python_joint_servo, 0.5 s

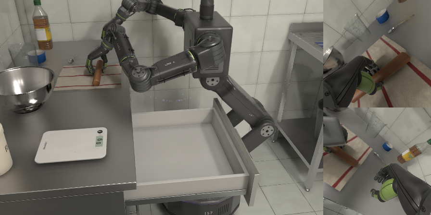R joints 98 56 -79 119 -110 86 -117, 473 -206 999, 0 0 -100, 100 0 0, 27, tips 15 26 124, 21 68 125, 4 69 126, -12 69 122, -28 71 109. L joints 73 13 -61 95 40 -98 58, 538 -4 934, 0 1 -100, -99 10 0, 28, tips 16 -26 124, 21 -70 125, 5 -69 125, -12 -68 121, -27 -67 110. Torso joints 334. Base. Camera 379 1450 1572, -9 -86 -51, -99 10 -1
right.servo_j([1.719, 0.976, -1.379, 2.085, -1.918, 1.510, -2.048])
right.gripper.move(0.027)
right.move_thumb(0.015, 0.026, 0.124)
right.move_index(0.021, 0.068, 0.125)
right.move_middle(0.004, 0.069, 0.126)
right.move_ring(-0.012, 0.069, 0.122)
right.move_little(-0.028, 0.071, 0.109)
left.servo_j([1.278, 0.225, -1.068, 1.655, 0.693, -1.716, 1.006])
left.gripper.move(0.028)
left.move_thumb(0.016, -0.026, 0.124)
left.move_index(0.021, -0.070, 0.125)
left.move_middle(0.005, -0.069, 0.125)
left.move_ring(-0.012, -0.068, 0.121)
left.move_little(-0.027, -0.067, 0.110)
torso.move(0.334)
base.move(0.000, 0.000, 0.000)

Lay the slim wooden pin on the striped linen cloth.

right.servo_j([1.715, 0.977, -1.380, 2.091, -1.922, 1.508, -2.044])
right.gripper.move(0.028)
right.move_thumb(0.015, 0.025, 0.124)
right.move_middle(0.004, 0.068, 0.125)
left.servo_j([1.276, 0.231, -1.065, 1.659, 0.695, -1.715, 1.003])
left.gripper.move(0.014)
left.move_thumb(0.016, -0.033, 0.122)
left.move_index(0.021, -0.065, 0.124)
left.move_middle(0.005, -0.067, 0.124)
left.move_ring(-0.013, -0.066, 0.120)
